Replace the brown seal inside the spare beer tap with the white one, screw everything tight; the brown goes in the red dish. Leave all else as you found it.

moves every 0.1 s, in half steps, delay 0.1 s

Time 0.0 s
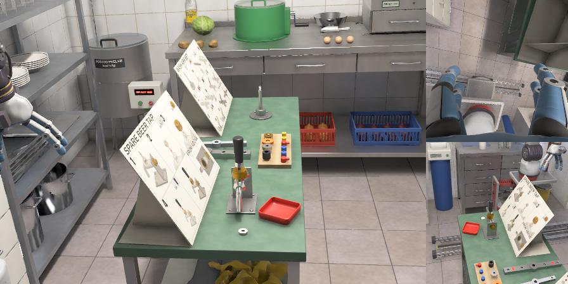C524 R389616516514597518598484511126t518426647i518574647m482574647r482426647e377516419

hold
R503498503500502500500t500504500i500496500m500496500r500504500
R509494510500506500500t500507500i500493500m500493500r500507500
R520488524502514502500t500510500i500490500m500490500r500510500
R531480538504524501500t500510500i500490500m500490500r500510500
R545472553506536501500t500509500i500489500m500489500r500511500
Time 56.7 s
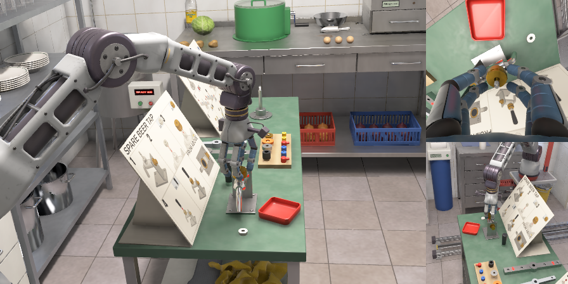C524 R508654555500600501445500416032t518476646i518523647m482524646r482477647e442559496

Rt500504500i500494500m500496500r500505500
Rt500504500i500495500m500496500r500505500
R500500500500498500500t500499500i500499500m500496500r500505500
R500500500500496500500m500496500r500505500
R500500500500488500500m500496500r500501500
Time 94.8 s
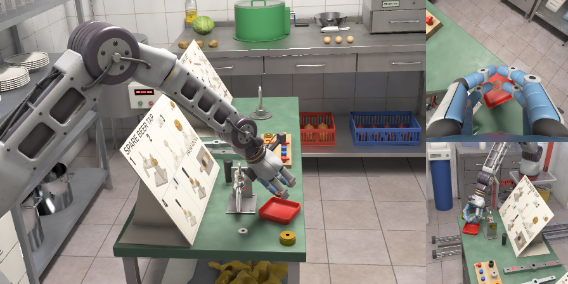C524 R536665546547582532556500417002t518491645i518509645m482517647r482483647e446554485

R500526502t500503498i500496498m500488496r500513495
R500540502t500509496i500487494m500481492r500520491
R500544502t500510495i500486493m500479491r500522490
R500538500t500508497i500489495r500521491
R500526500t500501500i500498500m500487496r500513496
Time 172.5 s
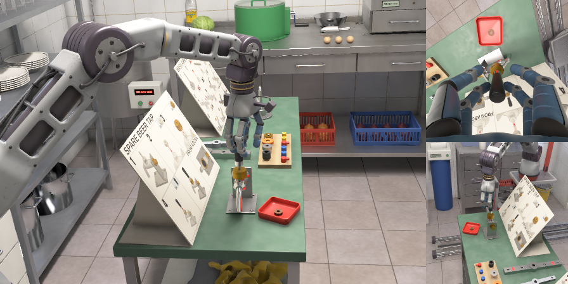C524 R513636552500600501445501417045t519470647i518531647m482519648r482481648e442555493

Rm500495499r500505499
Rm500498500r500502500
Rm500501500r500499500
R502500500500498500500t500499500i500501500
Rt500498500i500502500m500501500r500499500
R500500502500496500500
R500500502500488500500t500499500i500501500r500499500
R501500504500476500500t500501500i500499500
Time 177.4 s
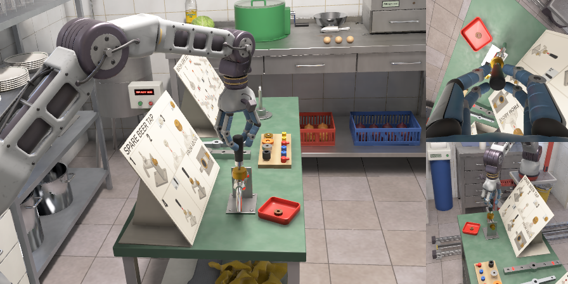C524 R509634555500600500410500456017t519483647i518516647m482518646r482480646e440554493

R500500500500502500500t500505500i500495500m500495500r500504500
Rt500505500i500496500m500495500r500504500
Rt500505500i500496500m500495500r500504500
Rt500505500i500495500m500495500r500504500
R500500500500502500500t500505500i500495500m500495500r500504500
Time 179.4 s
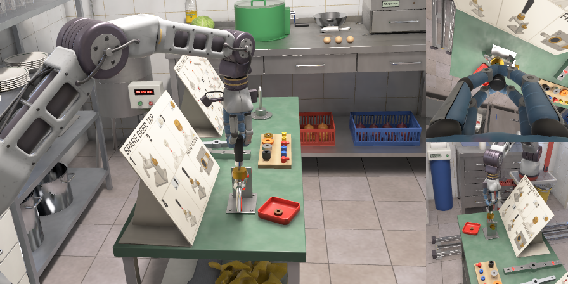C524 R509634555500600501498499600000t519498646i518507645m482505644r482496645e440554493

R500498500498620500500
R500498500500622500500
R502498500500622498500
R502498502498622500500
R502498502498620500500
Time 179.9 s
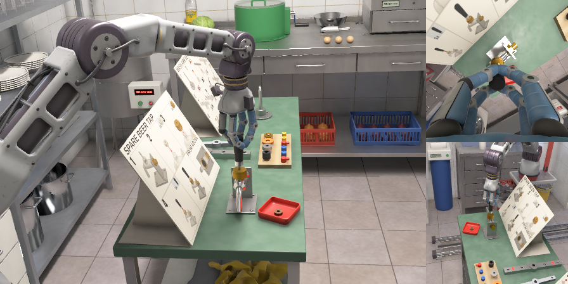C524 R509634555500600500587500550000t519498646i518507645m482505644r482496645e440554493

R502498500500620500500
R500498500500622498500
R502498500498622498500
R502498500498622500500
R502498500500622500500
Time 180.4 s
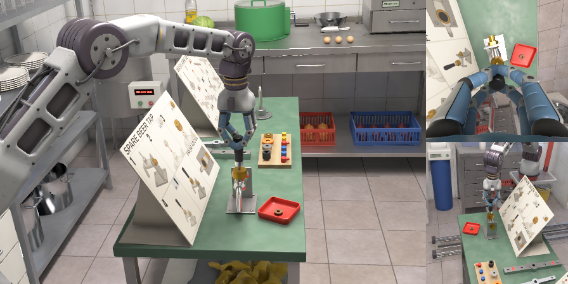C524 R509634555500600500585500447000t519498646i518507645m482505644r482496645e440554493

R502498500500622500500
R502498500498620498500
R502498500498620500500
R502498500498622500500
R502498500500618500500
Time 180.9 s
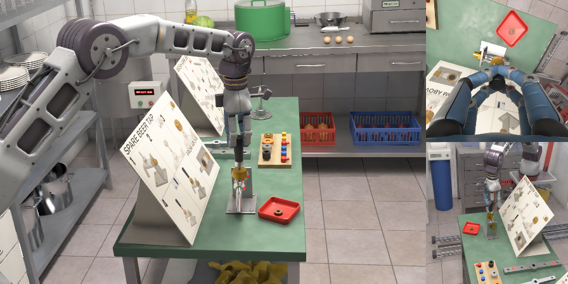C524 R509634555500600501494501400000t519498646i518507645m482505644r482496645e440554493

R502498500498596500500
R502498500498568500500
R502498500500538500500
hold
hold
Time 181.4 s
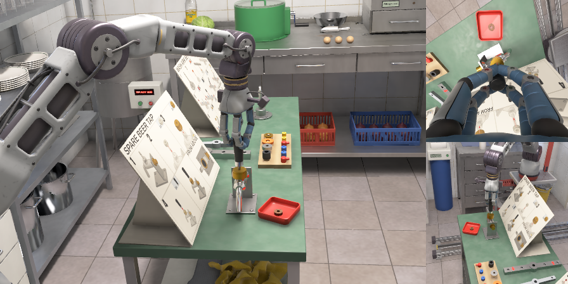C524 R509634555500600501444501417000t519498645i518507645m482506644r482496645e440554493

hold
Rt499525483i500464474m500467476r500533475
R502498500500496500500t499510492i500480488m500482489r500517489
R502498500500486500500t499492500i500502499m500503500r500495500
R500498500500474500500t499485501i500510501m500511502r500487502
R502498500500452500500t499487502m500511502
R502498498500430500500t500490502i500510502m500512503r500489502
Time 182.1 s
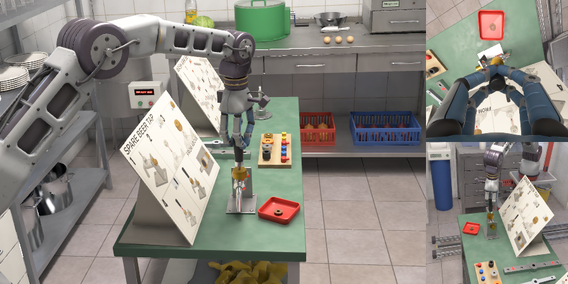C524 R509634555500600501455501411007t519488646i518511645m482510645r482490645e440554493

R500500498500406500500t500497501r500495501
R498500500500388500500i500502500m500502500r500498500
R498500500502380500500
R500502500502378500500
R500500500500378500500
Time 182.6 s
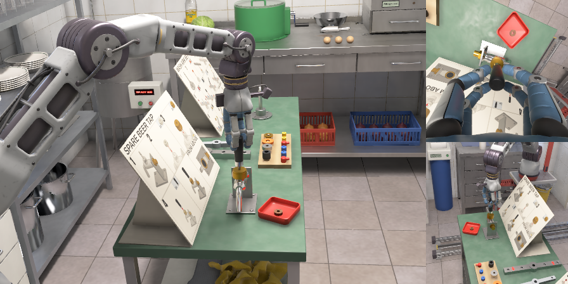C524 R509634555500600501542500409019t518482647i518518646m482518646r482482646e439554493

R500500500500378500500
R500500500500378502500
R500500500502378502500
R500502500502378500500
R500498498502378500500
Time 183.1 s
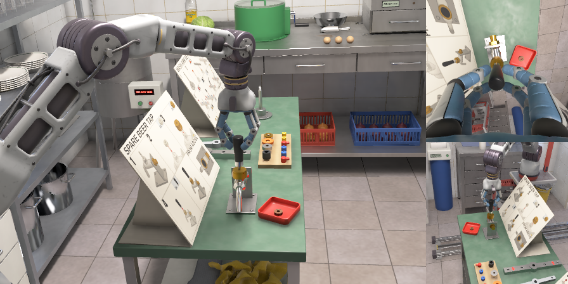C524 R509634555500600501600500495019t518482647i518518646m482518646r482482646e440554493

R500500500500378500500
R500500502500378500500
R500500500500378500500
R500500500500378500500
R500500500502380500500
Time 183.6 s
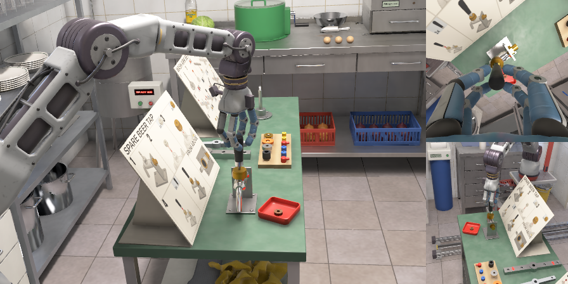C524 R509634555500600500551500586019t518482647i518518646m482518646r482482646e440554493

R500500500502380500500
R500500500500378500500
R500500500500378500500
R500500500500378500500
R500500500500378500500
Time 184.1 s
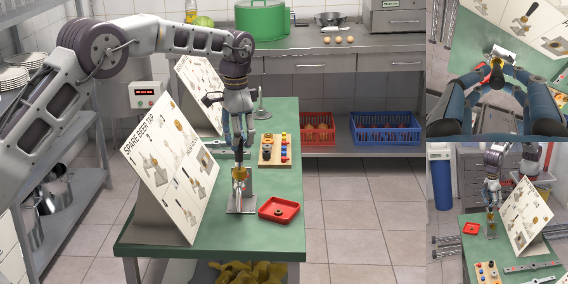C524 R509634555500600500449500586019t518482647i518518646m482518646r482482646e440554493

R500500500500378500500
R500500500500378502500
R500500500502378502500
R500502500502382500500
R500498498502404500500
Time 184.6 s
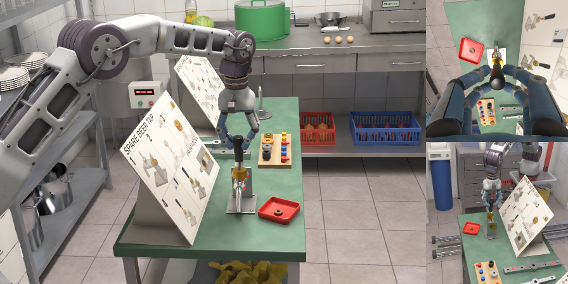C524 R509634555500600501400500496019t518482647i518518646m482518646r482482646e440554493

R500500500500432500500
R500500500500464500500
hold
R500500500500498500500
hold
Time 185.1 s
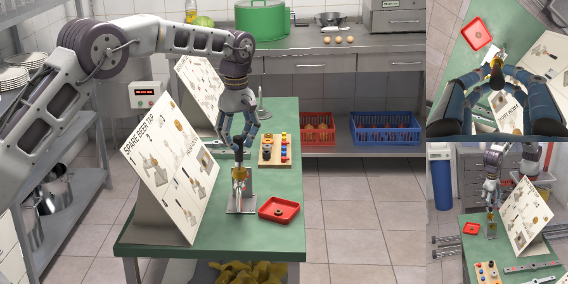C524 R509634555500600500410500455019t518482647i518518646m482518646r482482646e440554493

Rt500503499i500499500m500499500r500501500
Rt500506499i500496500m500496500r500505500
hold
Rt500505500i500496500m500496500r500505500
R500500500500502500500t500504500i500496500m500496500r500505500
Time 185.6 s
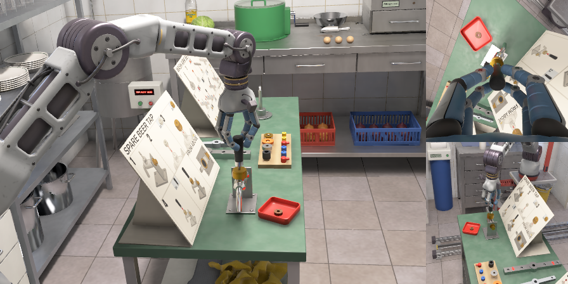C524 R509634555500600500411500455010t518488646i518514646m482514646r482487646e440554493

Rt500504500i500496500m500496500r500505500
Rt500504500i500496500m500496500r500505500
Rt500504500i500495500m500496500r500505500
R500500500500504500500t500504500m500495500r500501500
R500500500500512500500i500495500m500501500
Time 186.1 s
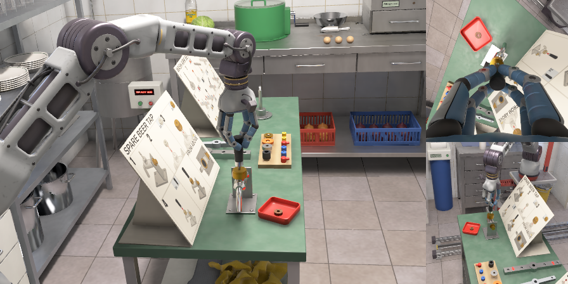C524 R509634555500600500410500457000t519493647i518509647m482510647r482491647e440554493

R500500500500526500500t500501499i500498499m500498499r500503499
R500500500500548500500t500512494i500482491m500481491r500520491
R500500500500568500500t500522486i500469479m500466479r500534479
R500500500498592500500t500522487m500469481
R500498500498610500500i500471481
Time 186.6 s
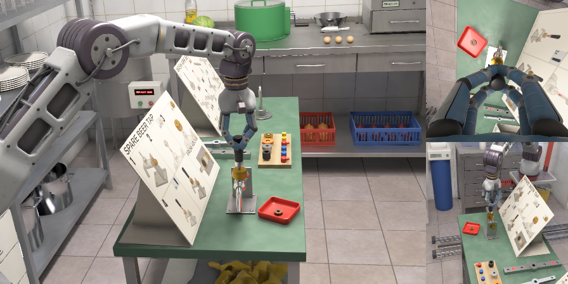C524 R509634555500600501400500504000t519496645i518506645m482506645r482496646e440554493

R500498500498620498500t499522487i500469480m500469480r500531479
R500498500500622498500t499524484i500466476m500466476r500534475
R500498500500622500500t499527482i500463472m500463472r500537471
R500498500500622500500t499528481i500461470m500462471r500539469
R500498500498622500500
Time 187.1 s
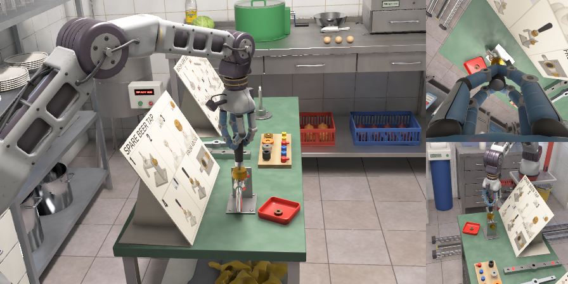C524 R509634555500600500455500590000t519496645i518506645m482506645r482496645e440554493

R500498502498622500500
R500498502500622500500
R500498500500622500500
R502498500500622500500
R502498502500622500500
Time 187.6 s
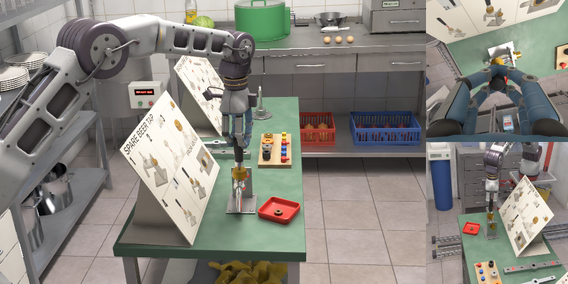C524 R509634555500600500558500582000t519496645i518506645m482506645r482496645e440554493

R502498502500622500500
R500498500500622500500
R502498500498622500500
R502498500498620500500
R502498500498620498500
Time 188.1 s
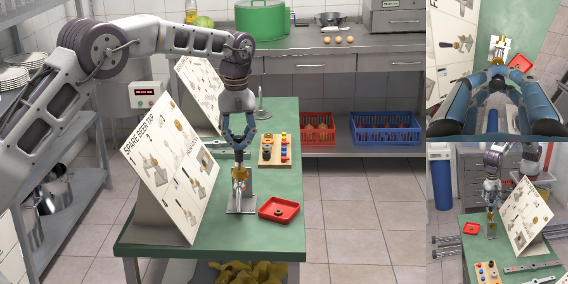C524 R509634555499600500599501488000t519496645i518505645m482506645r482496645e440554494

R502498500500622498500
R502498500500622500500
R502498500500622500500
R502498500498622500500
R502498500498622500500
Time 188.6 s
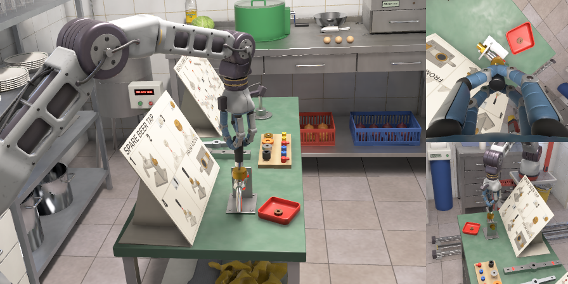C524 R509634555500600501537501407000t519496645i518505645m482506645r482496645e440554493

R502498500498622500500
R502498500498618498500
R502498500500596498500
R502498498500568500500
R502498498500538500500r500538470
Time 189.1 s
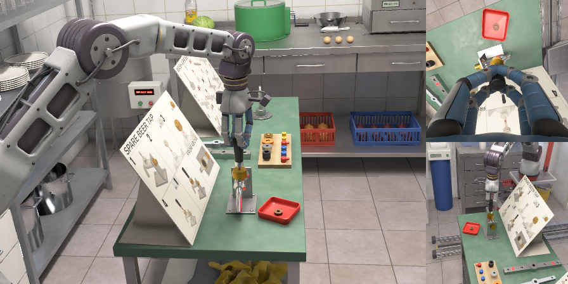C524 R509634555500600501450501413000t519496645i518505645m482506645r482496645e440554493

hold
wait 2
Rt500524484i500465475m500465475r500535474
R500498500500496500500t500510493i500481489m500482489r500518489
R500498500500486500500t500493500i500503499m500503499r500495499
R502498500500474500500t499487501i500512501m500511501r500487501
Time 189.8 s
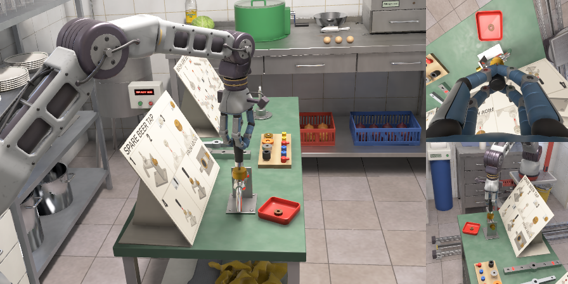C524 R509634555500600500446500416000t519495645i518506645m482506645r482496645e440554493

R502498500500452500500t499488502m500511502
R502498498500430500500i500512502m500511503r500488502
R500500498500406502500i500505501m500507502r500495501
R498500500500390502500m500502500
R500500500502382500500i500499500
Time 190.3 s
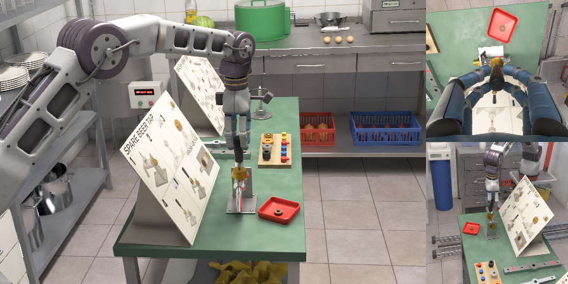C524 R509634555500600500501500400020t518483647i518518646m482518647r482482647e440554494

R500500500502378500500
R500500500502378500500m500499500r500501500
R500502500500378500500
R500500500500378500500
R500500500500378500500
